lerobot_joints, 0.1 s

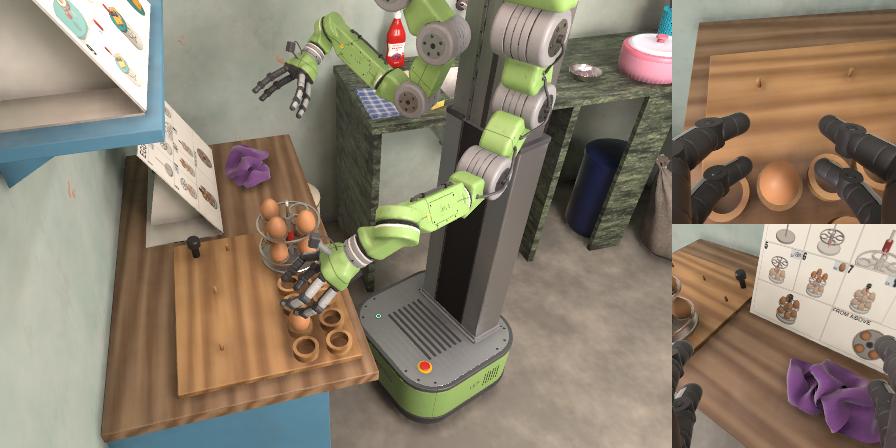R joints 70 -49 56 112 102 -126 72, 359 -346 231, 81 21 -55, 25 -97 0, 126, tips 18 -74 147, 18 74 147, -18 74 147, -18 -74 147. L joints 14 -16 49 70 58 -78 66, 622 199 120, 68 -37 -63, -48 -88 1, 49, tips 18 32 146, 18 -33 147, -18 -32 147, -18 32 146. Torso joints 758. Base. Camera 930 852 884, -41 -65 -63, -84 54 -1
{"right_j1.pos": 69.7, "right_j2.pos": -49.3, "right_j3.pos": 56.4, "right_j4.pos": 111.8, "right_j5.pos": 102.2, "right_j6.pos": -125.5, "right_j7.pos": 71.7, "right_grip.pos": 100, "right_thumb_x.pos": 18.4, "right_thumb_y.pos": -73.8, "right_thumb_z.pos": 146.7, "right_index_x.pos": 18.4, "right_index_y.pos": 73.6, "right_index_z.pos": 146.7, "right_middle_x.pos": -18.4, "right_middle_y.pos": 73.6, "right_middle_z.pos": 146.7, "right_ring_x.pos": -18.4, "right_ring_y.pos": -73.6, "right_ring_z.pos": 146.7, "left_j1.pos": 14.4, "left_j2.pos": -15.7, "left_j3.pos": 48.8, "left_j4.pos": 70.5, "left_j5.pos": 57.8, "left_j6.pos": -78.1, "left_j7.pos": 65.8, "left_grip.pos": 39, "left_thumb_x.pos": 18.4, "left_thumb_y.pos": 32.3, "left_thumb_z.pos": 146.4, "left_index_x.pos": 18.4, "left_index_y.pos": -32.7, "left_index_z.pos": 146.9, "left_middle_x.pos": -18.4, "left_middle_y.pos": -32.0, "left_middle_z.pos": 146.5, "left_ring_x.pos": -18.4, "left_ring_y.pos": 32.0, "left_ring_z.pos": 146.3, "t1.pos": 758.5, "forward.pos": 0.0, "left.pos": 0.0, "turn_left.pos": 0.0}

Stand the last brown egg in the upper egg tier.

{"right_j1.pos": 69.7, "right_j2.pos": -49.3, "right_j3.pos": 56.4, "right_j4.pos": 111.8, "right_j5.pos": 102.2, "right_j6.pos": -125.5, "right_j7.pos": 71.7, "right_grip.pos": 100, "right_thumb_x.pos": 18.4, "right_thumb_y.pos": -73.8, "right_thumb_z.pos": 146.7, "right_index_x.pos": 18.4, "right_index_y.pos": 73.6, "right_index_z.pos": 146.7, "right_middle_x.pos": -18.4, "right_middle_y.pos": 73.6, "right_middle_z.pos": 146.7, "right_ring_x.pos": -18.4, "right_ring_y.pos": -73.6, "right_ring_z.pos": 146.7, "left_j1.pos": 14.5, "left_j2.pos": -15.6, "left_j3.pos": 47.3, "left_j4.pos": 70.0, "left_j5.pos": 56.7, "left_j6.pos": -75.6, "left_j7.pos": 64.1, "left_grip.pos": 39, "left_thumb_x.pos": 18.4, "left_thumb_y.pos": 32.4, "left_thumb_z.pos": 146.4, "left_index_x.pos": 18.4, "left_index_y.pos": -33.0, "left_index_z.pos": 147.0, "left_middle_x.pos": -18.4, "left_middle_y.pos": -32.1, "left_middle_z.pos": 146.5, "left_ring_x.pos": -18.4, "left_ring_y.pos": 32.1, "left_ring_z.pos": 146.3, "t1.pos": 758.5, "forward.pos": 0.0, "left.pos": 0.0, "turn_left.pos": 0.0}
